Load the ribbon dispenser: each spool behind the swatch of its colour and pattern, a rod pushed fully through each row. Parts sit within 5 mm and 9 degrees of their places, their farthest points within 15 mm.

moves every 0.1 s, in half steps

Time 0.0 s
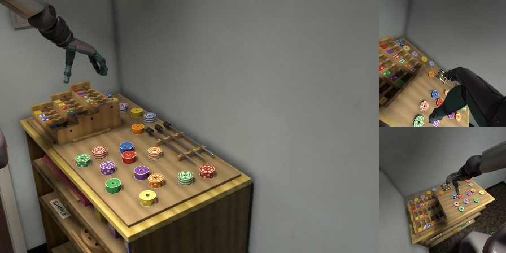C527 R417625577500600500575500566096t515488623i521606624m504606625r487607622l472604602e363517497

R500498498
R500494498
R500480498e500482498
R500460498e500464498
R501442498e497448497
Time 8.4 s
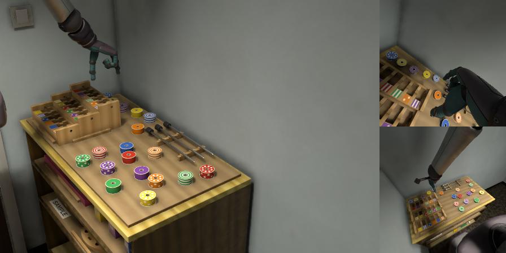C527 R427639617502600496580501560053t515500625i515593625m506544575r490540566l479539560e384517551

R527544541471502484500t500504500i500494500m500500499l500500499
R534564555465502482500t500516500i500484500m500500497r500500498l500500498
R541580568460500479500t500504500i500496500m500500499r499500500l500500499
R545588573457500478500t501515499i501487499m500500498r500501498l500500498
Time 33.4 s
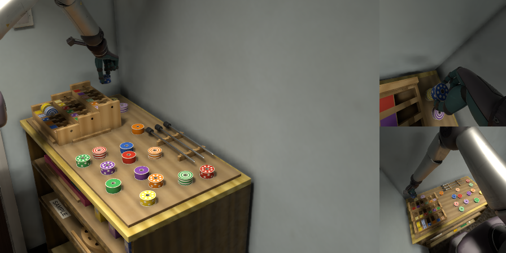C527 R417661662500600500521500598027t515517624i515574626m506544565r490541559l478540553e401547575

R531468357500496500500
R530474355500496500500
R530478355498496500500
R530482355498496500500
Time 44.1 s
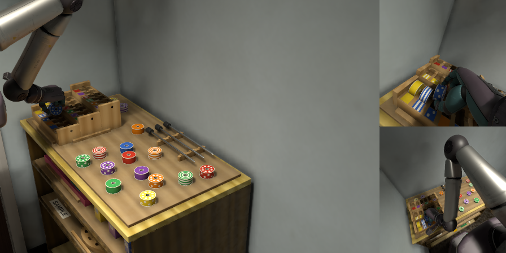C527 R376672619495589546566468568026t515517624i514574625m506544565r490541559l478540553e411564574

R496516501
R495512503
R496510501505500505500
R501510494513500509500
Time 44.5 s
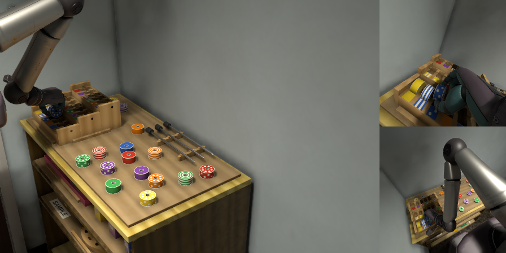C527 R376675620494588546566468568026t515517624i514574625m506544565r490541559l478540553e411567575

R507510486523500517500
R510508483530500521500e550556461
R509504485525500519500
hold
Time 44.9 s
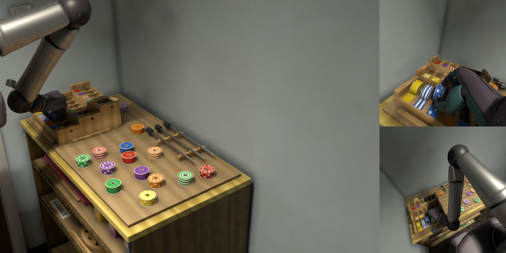C527 R377676619486581557569466564026t515517624i515574625m506544565r490541559l478540553e417574571

hold
hold
hold
hold
Rt500503500i501497500
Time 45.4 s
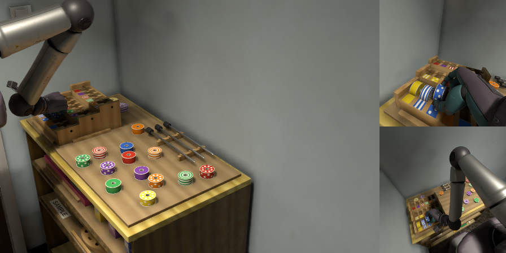C527 R377676618485579560570466563026t515517624i515574625m506544565r490541559l478540553e419576570

R500498498t500501500i499500500
R500496498t500498500i500502500
Rt500496500i500504500
R500494498t500489500i500511500m500500502r500500502l500500502
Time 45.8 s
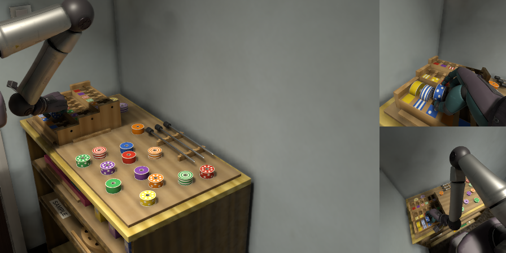C527 R377676618485579560570466563029t514516624i515576626m506544565r490541559l478540553e419575570

R500492498t500491500m500500505r500500503l500500503
R500480498t500495500i500507500m500500506r500500504l500500503
R500462498t501499500m500500506l500500503
R500432498r500500502
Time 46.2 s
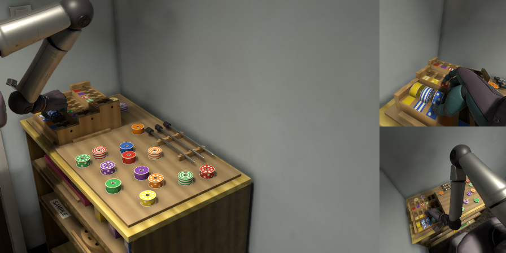C527 R377674618485579560570466563043t514507624i515586626m506544571r490541562l478540556e418573569

R500406498r500500502
R501388498m500500501r500500502l500500501
R505386497500498498500
R521400493496496493500r500499501
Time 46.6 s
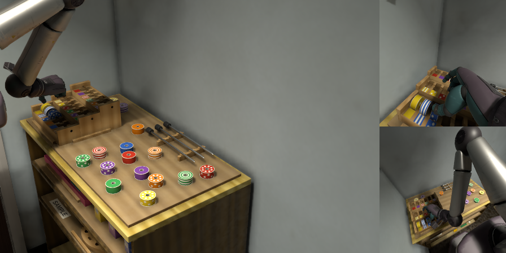C527 R377657618485579559570466563043t515507624i515587626m506543574r490541565l478540558e416555563

R539420492494492485500r500499501l501499501
R565446488489486474500
R587470487486482466500
R603492485482480461500
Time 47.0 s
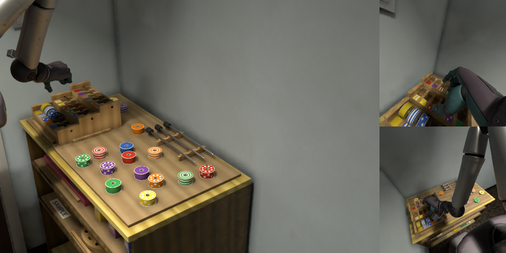C527 R386647617490583555562462569043t515507624i515587626m506543574r490540566l479539559e409537552

R609508483480480460500
R611520483479478458500
R611530483479478458500
R613536482481478457500
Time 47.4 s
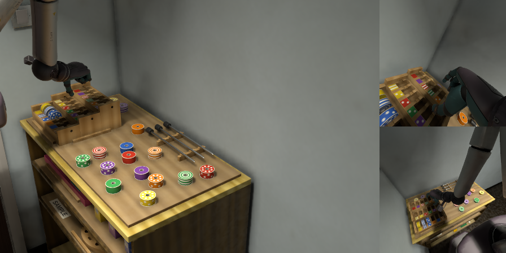C527 R404650615504589545544458580043t515507624i515587626m506543574r490540566l479539559e408532547

R611542483481480457500
R609544483481480455500
R605546482479478456500
R601544483479478456500
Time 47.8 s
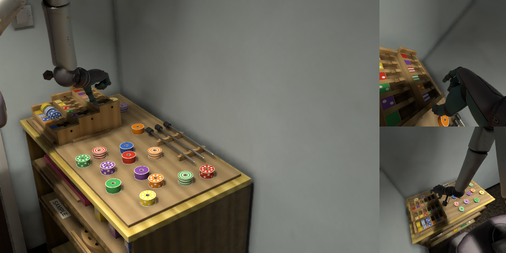C527 R422657612521591537524459588043t515507624i515587626m506543574r490540566l479539559e411536548

R595544485479478458500
R589544486481478457500
R582544488481478457500
R573544488481478457500
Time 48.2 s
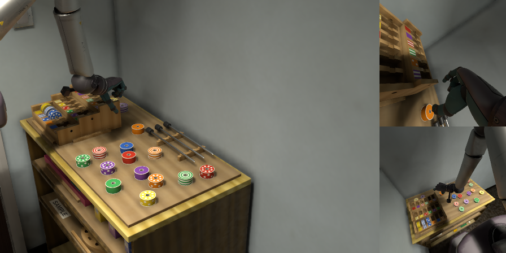C527 R436663610536588531506465593043t515507624i515587626m506543574r490540566l479539559e414542551

R566544490481480457500
R553544491481480455500
R543544491481480455500
R532544494479478456500
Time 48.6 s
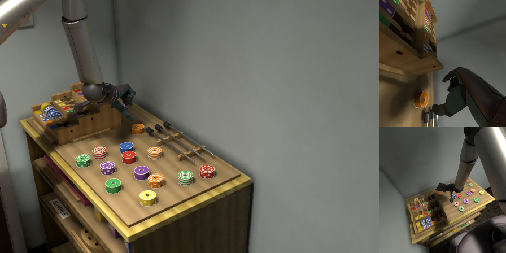C527 R447670608553581527487476596043t515507624i515587626m506543574r490540566l479539559e415548557

R519544495479478458500
R509542496479478458500
R501540498482480459500
R498534499483482463500
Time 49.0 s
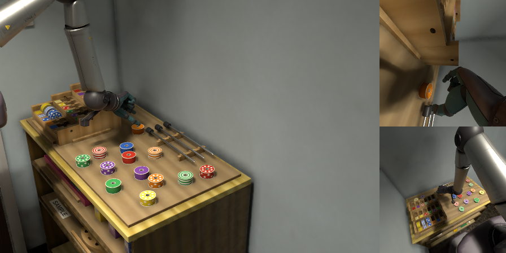C527 R451678608569568526470494595043t515507624i515587626m506543574r490540566l479539559e414555565

R497530497486486468500
R499522496490488476500
R499516496494492483500
R499510496496494491500
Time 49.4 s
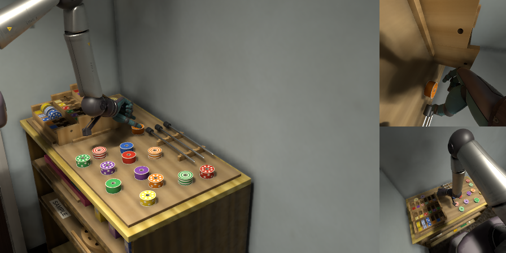C527 R451682608576559527463505593043t515507624i515587626m506543574r490540566l479539559e413560570

R498504499
R498500500
hold
hold
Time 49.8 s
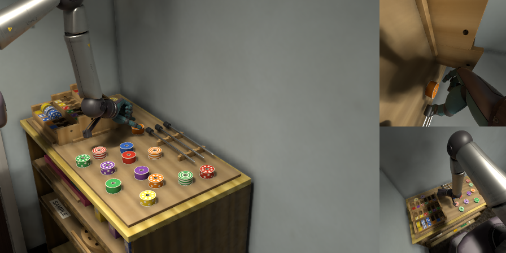C527 R451683608577557528462507592043t515507624i515587626m506543574r490540566l479539559e413561571

hold
R500518498t499504500i500496500
R500534498
R500540498t500504500
R498532499t500504500i500496500
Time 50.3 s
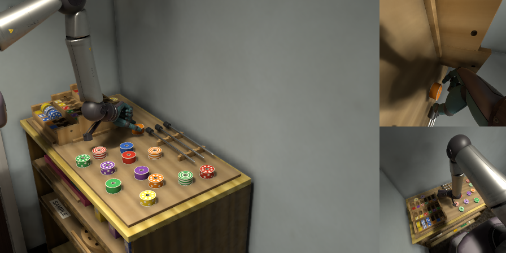C527 R451687608577558528462507592038t515510624i515583626m506543574r490540566l479539559e414565572

R500518498i500496500
Rt500503500i500496500
R500502498t500503500i500495500
Rt500504500i500495500
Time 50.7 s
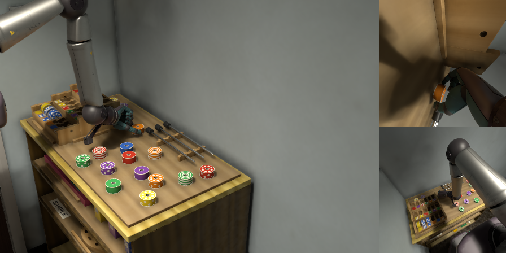C527 R451689608577558528462507592031t515514624i515578626m506543574r490540566l479539559e414567572

Rt500504500i500494500
Rt500504500i500494500
Rt501501500i501497500
Rt501506499i501493498m500500498r500501498l500500499
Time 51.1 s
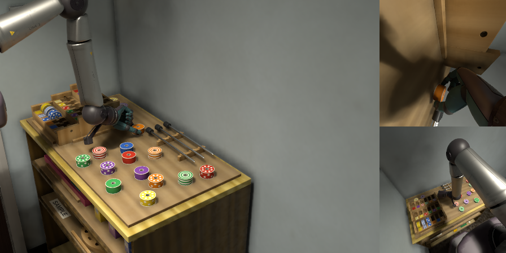C527 R451689608577558528462507592028t515516625i515574626m506543574r490540566l479539559e414567572

R500486498m500500497r500500497l500500497
R500470498500502500500t500508499i500493499m500500497r500500497e498472490
R500444498504506507500m500500497r500500497l501500497
R500422498508510515500m500500497r500500497
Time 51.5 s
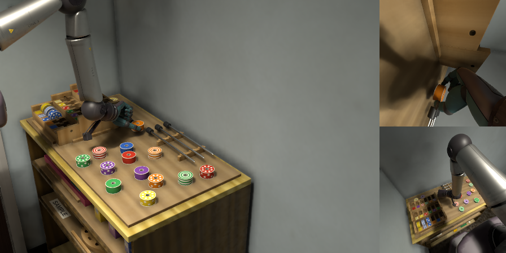C527 R451684608576559527463505593027t515517624i515573626m507544570r490540562l479539556e414564571

R498406499512516524500m500500497r500500497l500501498
R494398499513518530500
R478404501516522533500m500500498r500501498l500501498
R459412500517522537500
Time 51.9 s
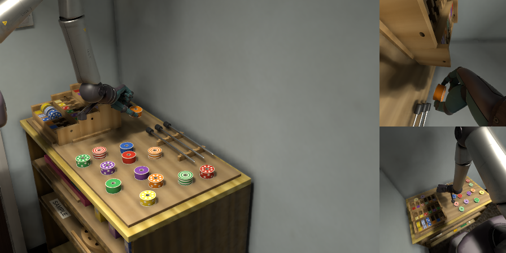C527 R449669608569568524473493596027t515517624i515573626m507544567r490541559l479540554e411548564

R436426501518524539500
R420436503518524541500
R408446504518526541500
R398452504520526540500
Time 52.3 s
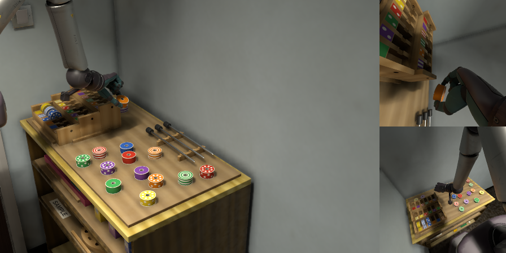C527 R436660609556580523490479597027t515517624i515573626m507544566r490541559l479541553e406537558

R390458504520526540500
R384462504520524540500
R382468504518524541500
R382470504518524541500
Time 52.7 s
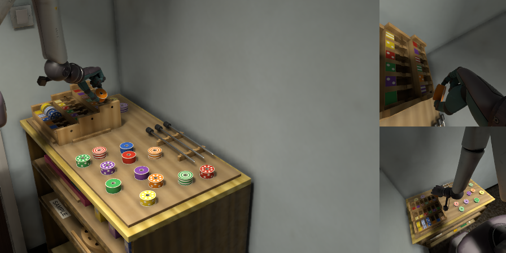C527 R417654610540588526509468594027t515517624i515573626m507544566r490541559l479541553e401530556

R382474504518526541500
R384480504518526541500
R389486503518526539500
R395492501518524539500
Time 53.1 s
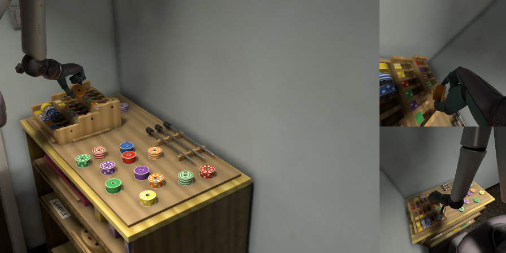C527 R399651611524592530530464588027t515517624i515573626m507544566r490541559l479541553e397528557

R403502501520524538500
R414512501520524538500
R432528498517524537500
R450542498517522535500
